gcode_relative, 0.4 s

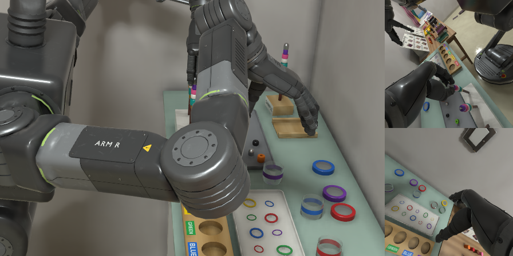R 471 -98 1054, 0 0 -100, 100 0 0, 96, tips 15 -12 123, 21 106 124, 4 106 125, -13 107 122, -28 104 102. L 366 290 961, 0 0 -100, 7 100 0, 5, tips 15 -36 124, 24 -56 126, 6 -57 126, -10 -43 56, -22 -42 50. Base. Camera 235 -1071 1584, 8 87 -48, 100 -7 4

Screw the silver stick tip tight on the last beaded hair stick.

T1 G91 G1 X-0.3 Y0.1 Z0.2
T2 G91 G1 X-0.6 Y0.1 Z-0.6 A-0.1 B-0.1 C14.3 S10.5
T2 M100 (thumb) -0.4 9.0 2.2
T2 M100 (index) 0.4 -7.1 1.6
T2 M100 (middle) 0.0 -6.0 1.2
